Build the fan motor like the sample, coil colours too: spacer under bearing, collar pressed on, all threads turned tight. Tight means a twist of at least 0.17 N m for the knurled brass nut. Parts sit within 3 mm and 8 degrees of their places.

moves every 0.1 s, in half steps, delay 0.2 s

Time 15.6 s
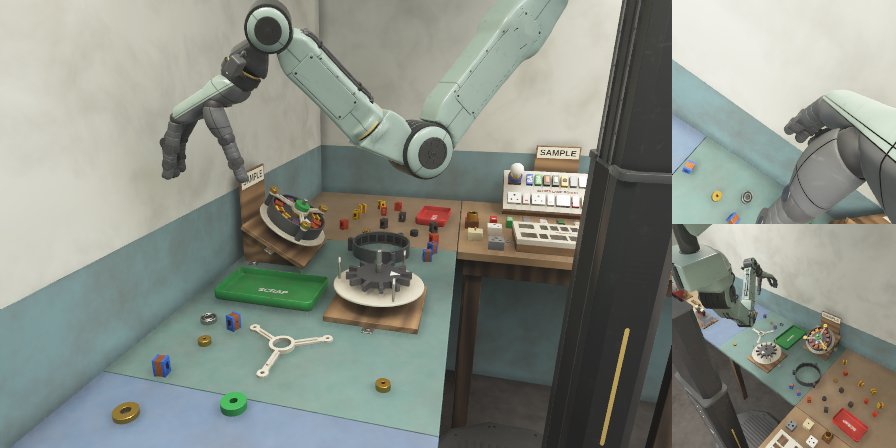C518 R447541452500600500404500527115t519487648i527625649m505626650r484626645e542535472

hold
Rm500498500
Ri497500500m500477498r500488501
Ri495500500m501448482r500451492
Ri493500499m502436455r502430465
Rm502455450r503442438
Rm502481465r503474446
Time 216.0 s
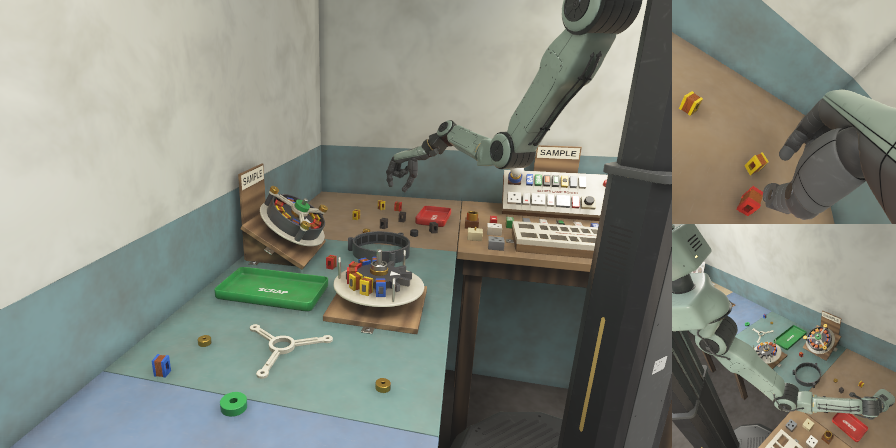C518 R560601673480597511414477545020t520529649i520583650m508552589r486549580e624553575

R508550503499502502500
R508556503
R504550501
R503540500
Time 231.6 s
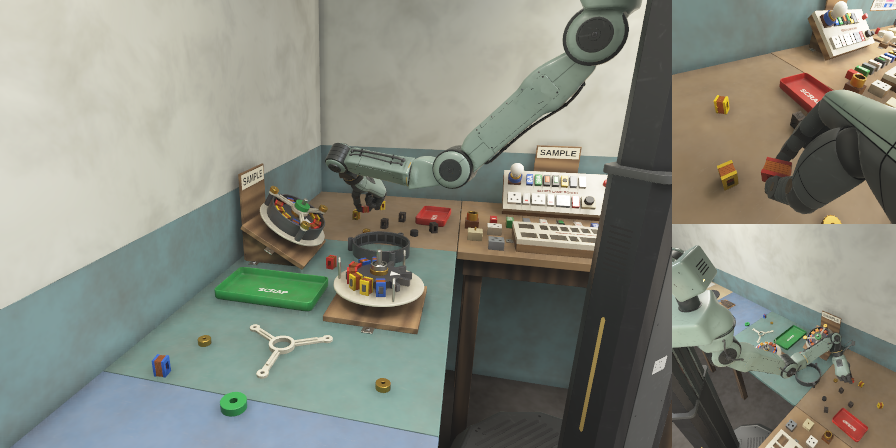C518 R527610631486590540595500532006t521537648i522571650m508554577r486551569e583562552

R499500502489466494500t500505499
R499500502489466494500
R499500502490464493500
R497500500490464493500
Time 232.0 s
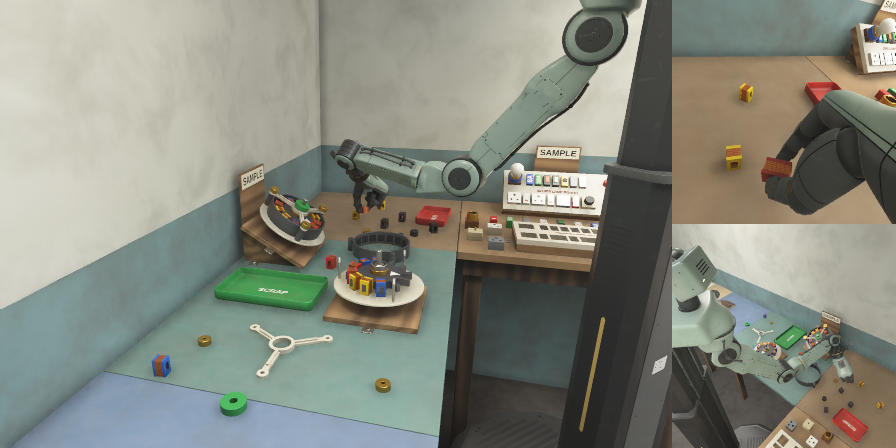C518 R527611631481594528583500556007t521537648i522571650m508554577r486551569e588566551

R497502500492466491500
R496500502492466491500
R497502500493466490500
R497500500493466490500
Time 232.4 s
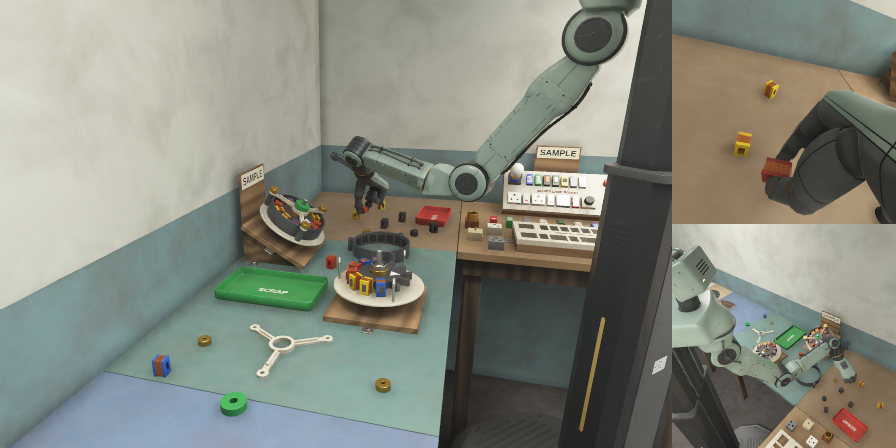C518 R526611631482597515565500576007t521537648i522571650m508554577r486551569e592569550

R496500499493466490500
R496498502494466488500
R496502499496466489500
R496502499497466488500
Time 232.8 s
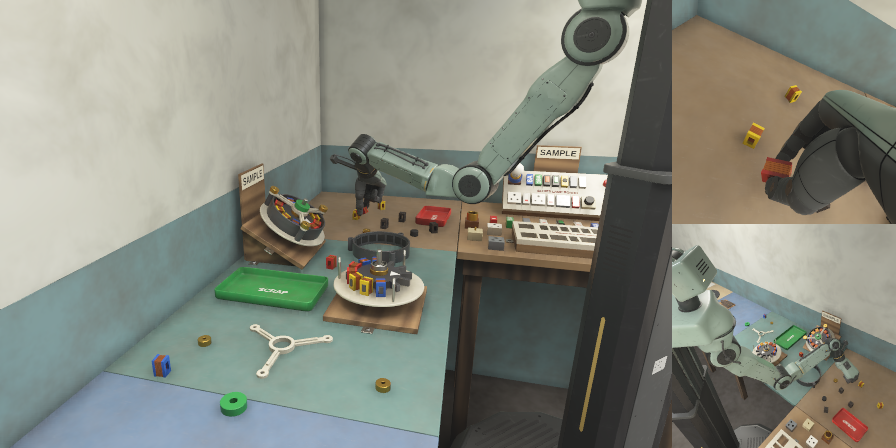C518 R525611630488599506543500590007t521537648i522571650m508554577r486551569e594569550

R496500499497466488500
R496500499497466488500
R496502499499466489500
R494502498500466487500
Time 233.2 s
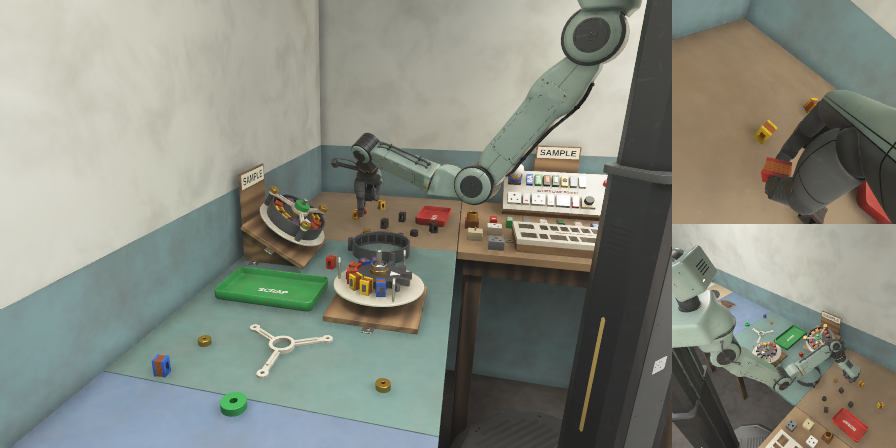C518 R525612630497600501518500598007t521537648i522571650m508554577r486551569e595570551

R494500498500466487500t502506499m500500501
R495500496501466488500
R497502498501466488500
R497502498503466487500t501507498i501494498m500500499
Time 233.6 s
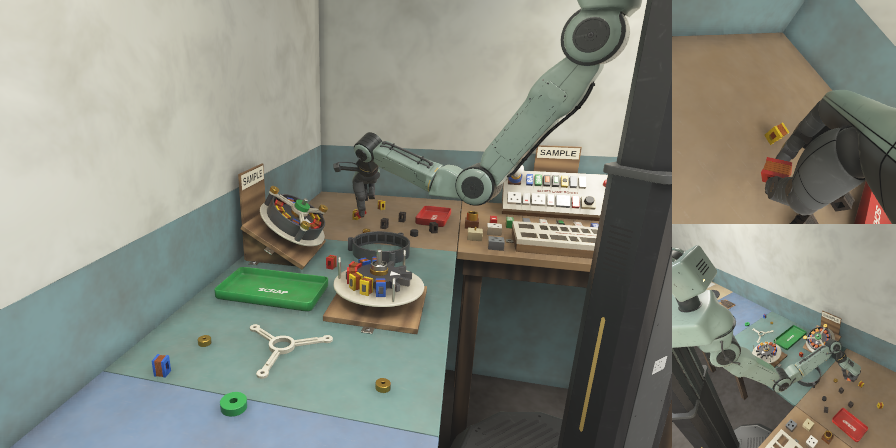C518 R524612629507600501491500600007t521537649i522571650m508554578r486551569e596571550

R495500496504466488500t500505499i500495499r500500499
R495502496504466488500t500507498i500494498
R495502496506464489500t500505499i500495499m500500499
R496502495506466489500i501494498
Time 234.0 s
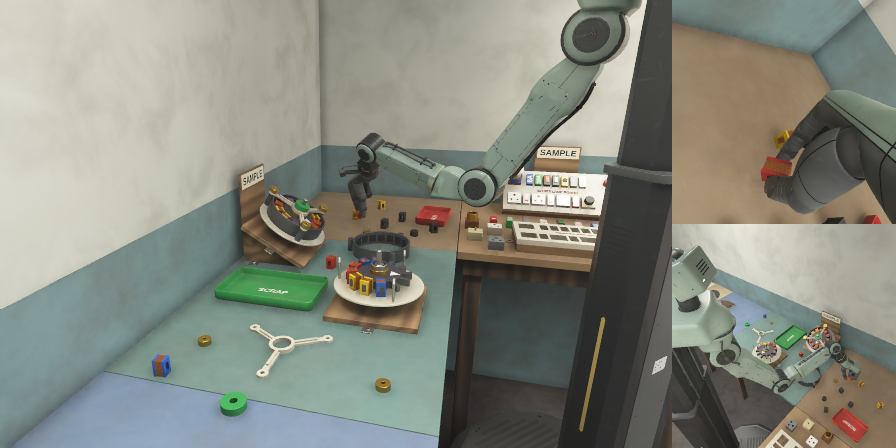C518 R523612629516599506465500594007t522537649i521571650m508554577r486551568e598572550

R498500496506466489500t501507498i501493498
R496502495507466490500t501506498i501494498r500501500
R496502495507466490500
R496502495509466492500t500507498i501494498
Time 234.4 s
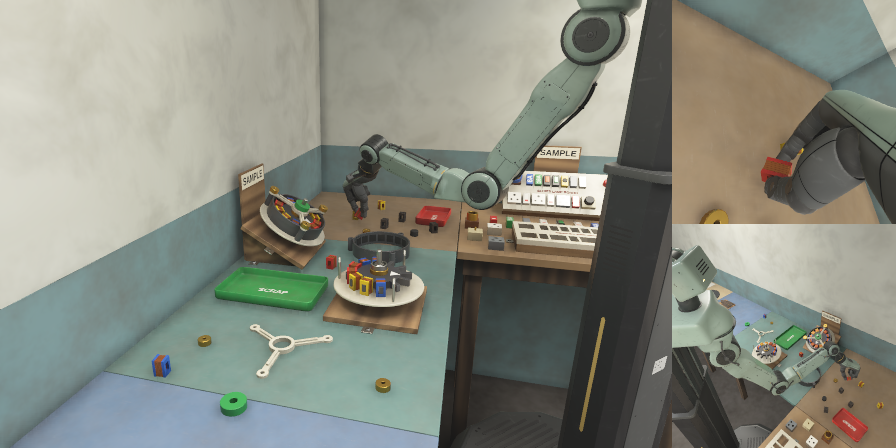C518 R523613629522596516441500581006t521537648i521571650m508554576r486551568e600573548

R498502496509466492500t500509498i501492498
R499504494509466492500t500510498i501491497
R499502494510466493500t501512497i502489496
R499502494512466494500t501513497i502488496
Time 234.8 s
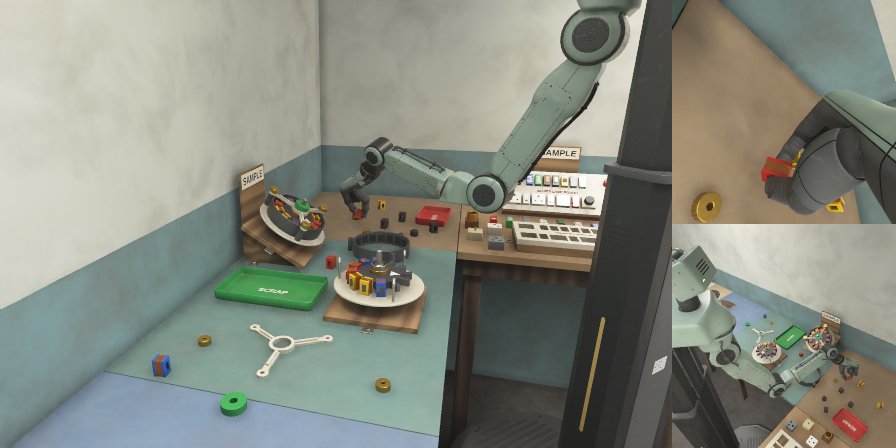C518 R522613628523593528422500563006t521537648i521571650m508554576r486552568e604575546

R499502494512466494500r500500499
R500502497511466496500
R500502497511466496500
R501502496512464497500
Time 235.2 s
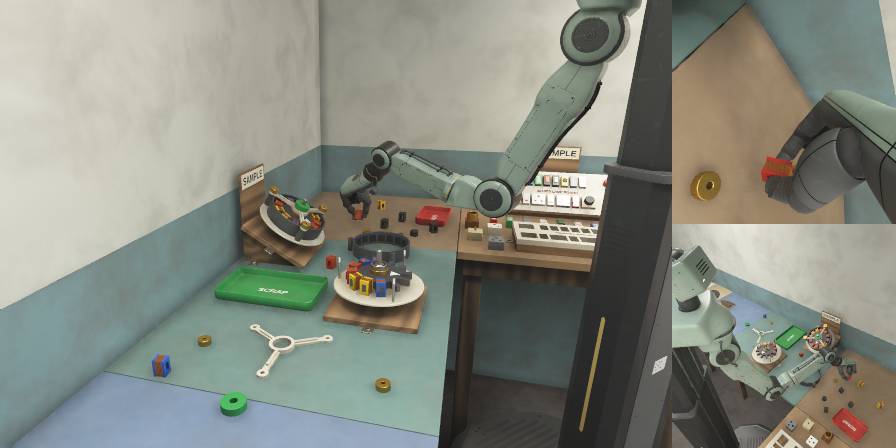C518 R521613627518589542408500540005t521538648i521571650m508554576r486552567e608578544

R499502494512464497500
R501504496512466497500
R501502496513466500500
R502502497513466500500
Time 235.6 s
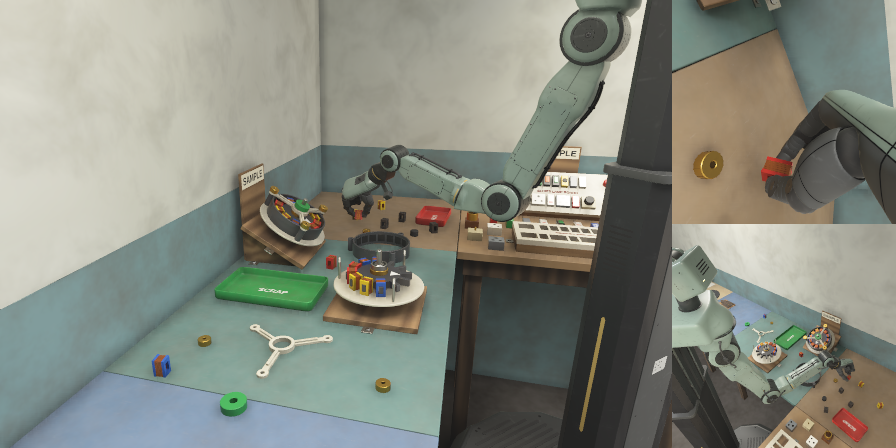C518 R521614627508584554401500514005t521538648i521571650m508554576r486552567e613580542

R504504498513466500500
R502504497513466503500
R502504497512466504500
R502504497512464504500
